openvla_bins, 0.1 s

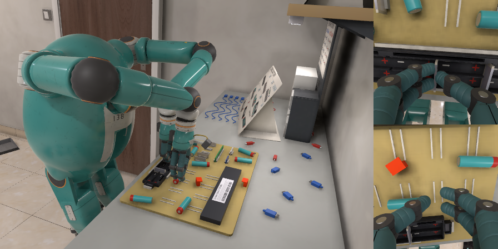R -18 150 892, -9 94 32, -35 27 -90, 12, tips 0 -15 145, 12 14 147, -12 14 146. L -65 119 1043, -3 89 46, -36 42 -83, 0, tips 0 7 145, 12 -7 146, -12 -7 146. Base. Camera 550, 6 -92 -38

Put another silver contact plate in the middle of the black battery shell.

128 128 128 128 128 128 24 128 128 128 128 128 128 128 128 128 128 128 128 128 128 128 0 128 132 129 128 125 129 128 125 129 128 128 128
